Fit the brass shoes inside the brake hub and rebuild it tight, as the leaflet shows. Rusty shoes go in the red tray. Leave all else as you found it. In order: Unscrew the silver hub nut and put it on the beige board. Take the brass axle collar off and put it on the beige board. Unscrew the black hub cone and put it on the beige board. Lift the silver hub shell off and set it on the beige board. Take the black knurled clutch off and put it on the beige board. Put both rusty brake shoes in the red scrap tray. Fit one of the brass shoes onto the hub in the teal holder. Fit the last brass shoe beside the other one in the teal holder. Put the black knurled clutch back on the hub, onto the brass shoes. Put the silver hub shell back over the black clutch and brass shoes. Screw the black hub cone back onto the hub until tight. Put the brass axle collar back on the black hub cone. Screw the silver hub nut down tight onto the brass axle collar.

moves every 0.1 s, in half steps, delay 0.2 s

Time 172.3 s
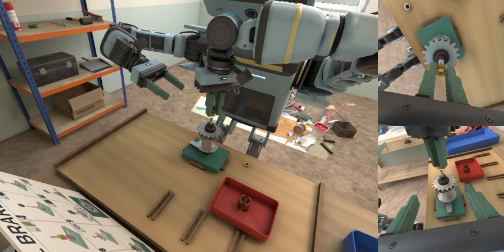C536 R496571389582534453450500413074e429556489 L523577372500600500406500466017e595519346

L500512500
L500512500
L500512500
hold
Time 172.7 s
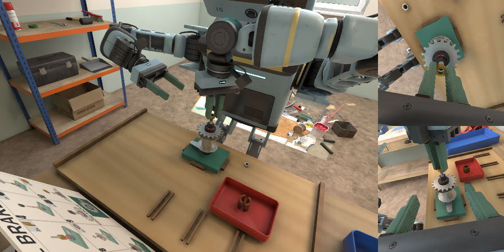C536 R496571389582534453450500413074e429556489 L523580372499600499406499467017e595520345

L500502500
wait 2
L500508500
L500514500
L500518500
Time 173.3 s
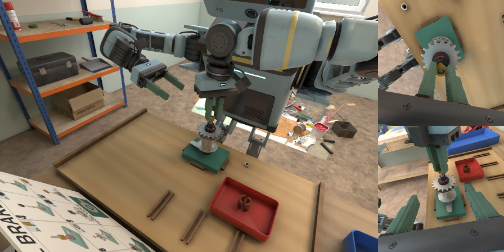C536 R496571389582534453450500413074e429556489 L523581372499600499406499467017e595520345

L498516501
hold
hold
L500502500500500500516
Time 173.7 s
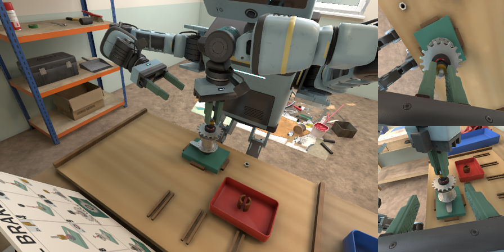C536 R496571389582534453450500413074e429556489 L523584372499600499406499467017e594522344

hold
hold
hold
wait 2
L500498500
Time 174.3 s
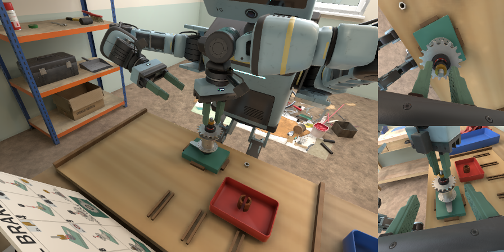C536 R496571389582534453450500413074e429556489 L522585372499600500406499467033e594522344

L500480500
L502462499
L506452499
L512454497
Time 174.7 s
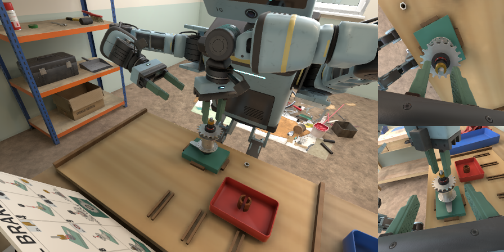C536 R496571389582534453450500413074e429556489 L523581372499600499406499467033e595520345

L524470492
L540492489
L559520485
L571542482500498500500e565516479
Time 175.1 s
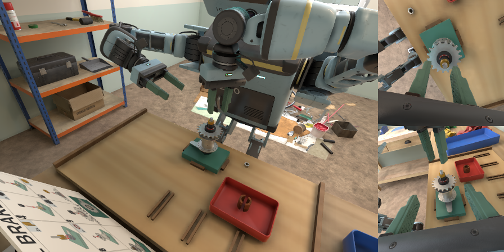C536 R496571389582534453450500413074e429556489 L528574371499600499406499467033e601518345

L574560482e566524478
L571570482502498499500e563532477
L565578483e557536479
L559582485
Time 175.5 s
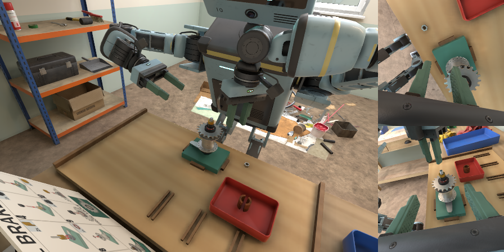C536 R496571389582534453450500413074e429556489 L543586367499600500406499466033e615523340

L549584488499498498500
L537580491
L520566495
L508548497
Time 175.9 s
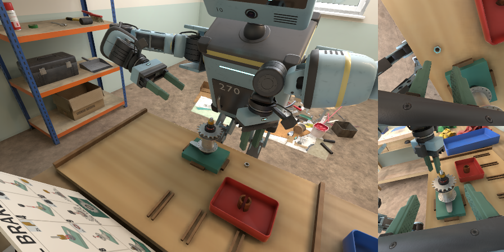C536 R496571389582534453450500413074e429556489 L554604364500600500406500465033e623532336

L502526499
L500508500
hold
hold
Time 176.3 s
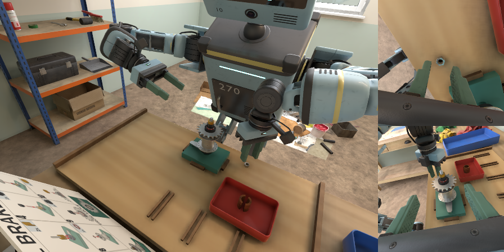C536 R496571389582534453450500413074e429556489 L555611364500600500406500465033e623536334

L501518502
L501536502
L501540502501498502500
L498530501e493510497
L501516502
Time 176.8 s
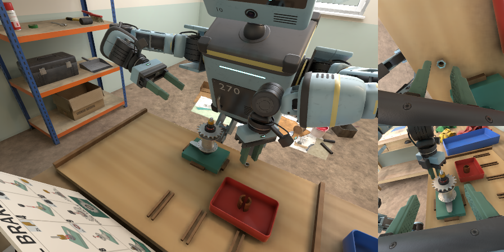C536 R496571389582534453450500413074e429556489 L555616364500600500407500464033e622539333

L500504500500500500500
hold
hold
L500500500500500500468
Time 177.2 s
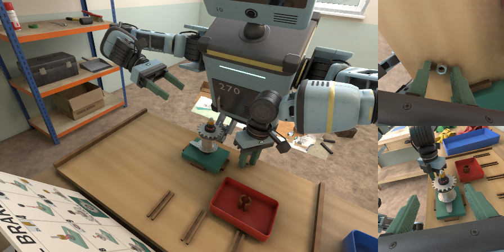C536 R496571389582534453450500413074e429556489 L555619364499600500407500464033e622539333

hold
hold
hold
hold
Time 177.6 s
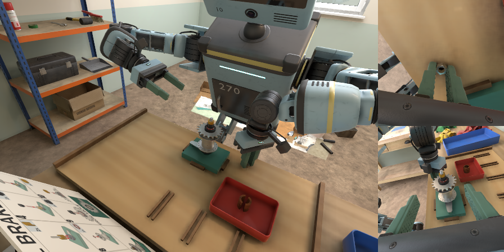C536 R496571389582534453450500413074e429556489 L555619364499600500407500464015e622539333

hold
L500488500
L499470498500498500500
L491446501500496500500
L482426504500492500500
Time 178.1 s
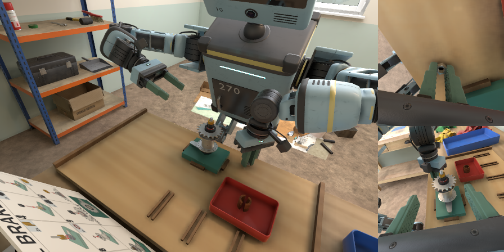C536 R496571389582534453450500413074e429556489 L555616364499600500407499463014e622538334

L470412509499490498500
L461410510499488498500e472448520
L452412511500488500500e463450523
L446414512500488500500e458454524
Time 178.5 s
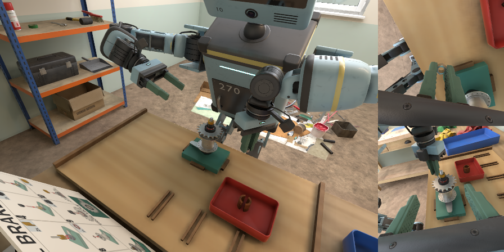C536 R496571389582534453450500413074e429556489 L549598365500600499410500457014e619528337

L441418515502488499500e449460524
L437422516500488500500e444460528
L434432515500490500500e442466529
L432444516500490500500
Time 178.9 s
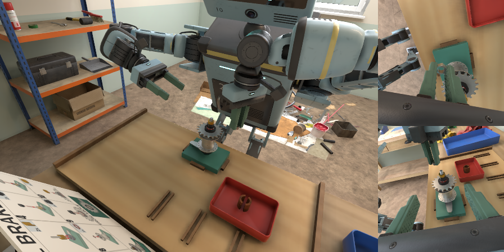C536 R496571389582534453450500413074e429556489 L537580368500600500414500449014e609519342

L441466515500492500500
L455490511498494501500
L471516506500494500500
L485532502
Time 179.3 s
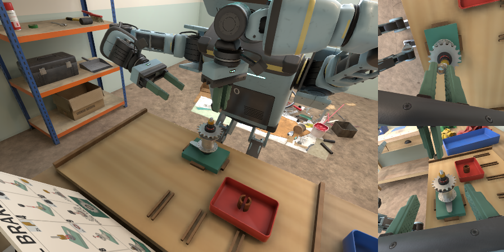C536 R496571389582534453450500413074e429556489 L524572372501600500417500444014e597515348

L496530500500498500500
hold
hold
L500500500
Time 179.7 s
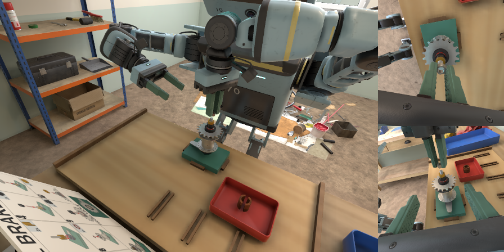C536 R496571389582534453450500413074e429556489 L522577372501600500419501442014e595517347

hold
L500504500
L499508503499498503500
L498512504
L498514501
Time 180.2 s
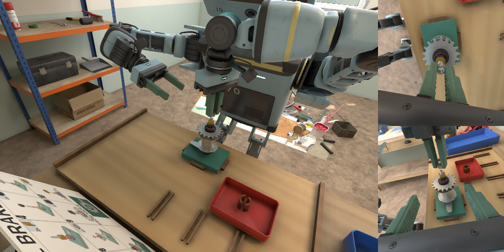C536 R496571389582534453450500413074e429556489 L522578372500600500419500442014e595517347

L500514500
L500514500
L500512500
hold
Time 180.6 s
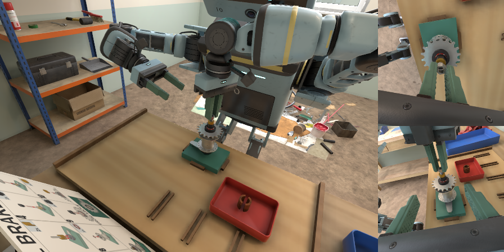C536 R496571389582534453450500413074e429556489 L522580373500600500419499441014e595518346

hold
L500504500500544500500
L500504500500588500500
L500504500501604502500
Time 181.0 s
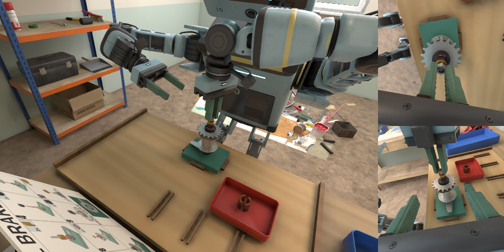C536 R496571389582534453450500413074e429556489 L522581373500600500417499444014e594520346

L499504498501604502500e496528486
L499504498500606500500
L497504499500606500500
L497504499500606500500
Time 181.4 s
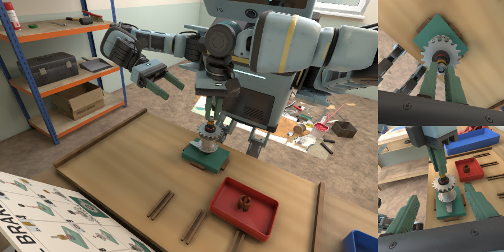C536 R496571389582534453450500413074e429556489 L522581373499600500401500516014e594526343

L497504499501606502500e494528490
L497504499501606502500
L497504499501606502500
L496504500501606502500
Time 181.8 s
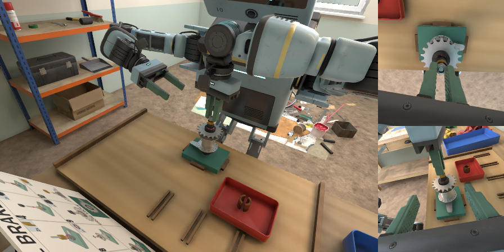C536 R496571389582534453450500413074e429556489 L523581372500600500441500581014e593531340

L496504500501606502500e494522494
L496504500501606502500
L497504502501606502500
L497504502503606501500
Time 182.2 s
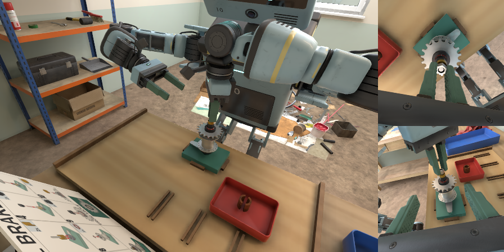C536 R496571389582534453450500413074e429556489 L523581372500600499515501599014e591536339

L497504502503606501500e493518497
L497504502501606502500
L497504502501606502500
L498504504501606502500e492520498
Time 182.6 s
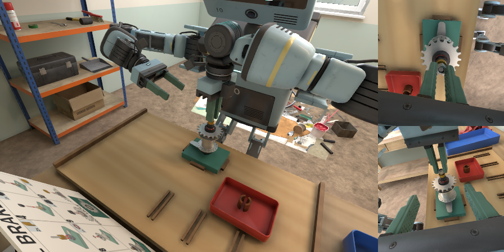C536 R496571389582534453450500413074e429556489 L523581372500600500580500560014e590540338

L498504504503606501500e500500500
L498504504502606499500
L498504504500606500500e499508498
L498504504503608501500e502502499
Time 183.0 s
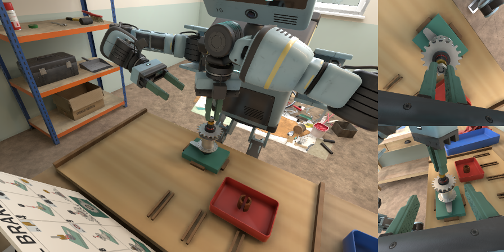C536 R496571389582534453450500413074e429556489 L522581372500600500599500487014e590542338

L499504503503606501500e503494501
L499504503500606500500
L499504503500606500500
L499504503503606501500e498516497
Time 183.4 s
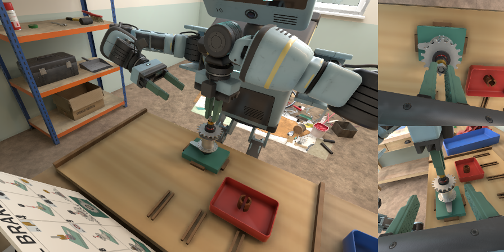C536 R496571389582534453450500413074e429556489 L522582372499600500561500421014e590542338

L499504503502598499500
L501504502500564500500
hold
hold
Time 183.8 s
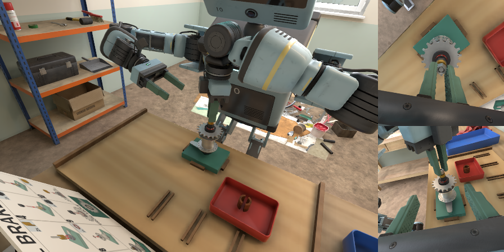C536 R496571389582534453450500413074e429556489 L522582372500600500494499400014e589545337

hold
L500504500502500499511
hold
hold
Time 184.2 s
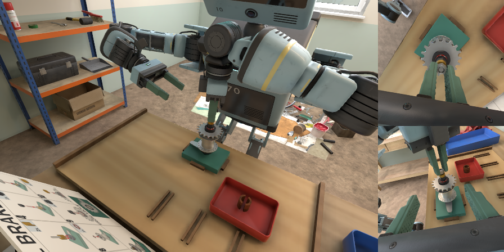C536 R496571389582534453450500413074e429556489 L522582372500600500490500401020e589545337

hold
L500500500500476500500
L500500500500434500500e509470504
L500498500500404500500e511456507
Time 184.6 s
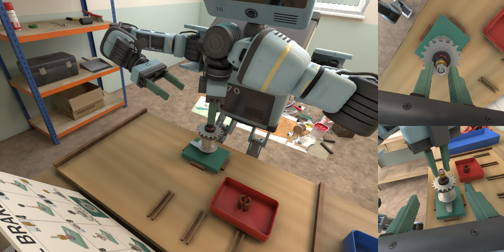C536 R496571389582534453450500413074e429556489 L522582372500600500496500400025e589545337

L500498500500394500500
L500500500500392500500e506474506
L500500500499392498500
L500498500499392498500
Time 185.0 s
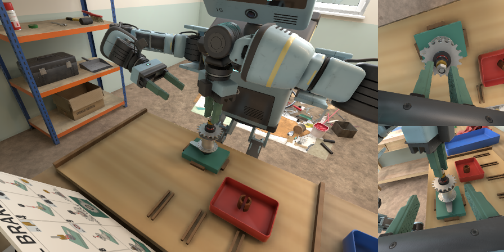C536 R496571389582534453450500413074e429556489 L522582372500600500566500424025e591538338

L500500500500392500500e507474507
L500500500500392500500
L502500499500394500500
L500500500500396500500
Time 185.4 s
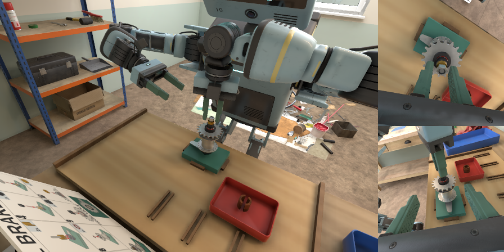C536 R496571389582534453450500413074e429556489 L522582372500600500600500495025e592532340

L500498500500394500500
L500500500499394498500
L500500500499392498500
L500500500500392500500
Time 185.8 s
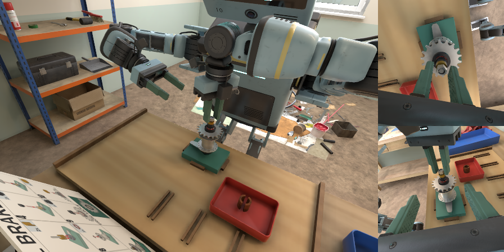C536 R496571389582534453450500413074e429556489 L522582372500600500574500567025e593528342

L500498500500392500500
L502500499500392500500
L500500500500392500500e506466517
L500500500499392498500
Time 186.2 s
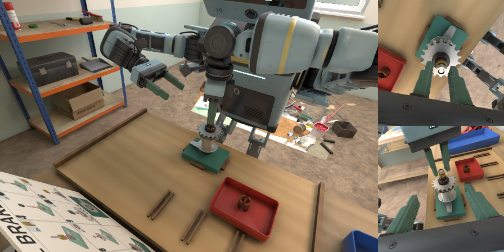C536 R496571389582534453450500413074e429556489 L522582372499600500503500600025e594523344

L500498500499392498500
L500500500500392500500
L500500500500392500500e503464524
L500500500499392498500
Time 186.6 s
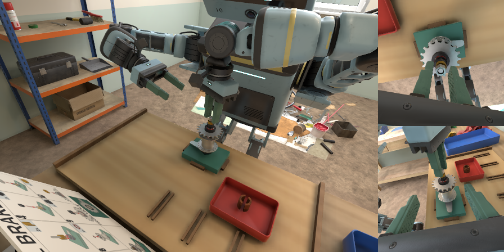C536 R496571389582534453450500413074e429556489 L522582372499600500430499571025e595516348

L500498500499392498500
L500500500500394500500
L502500499500396500500
L502500499500412500500e500488512
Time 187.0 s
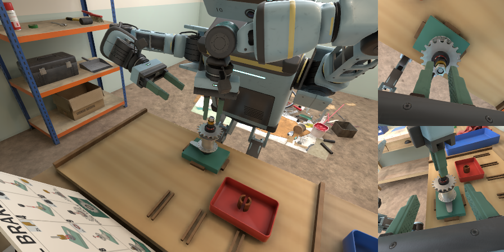C536 R496571389582534453450500413074e429556489 L522582372499600500400499499025e595509354

L500498500500452500500
hold
hold
hold
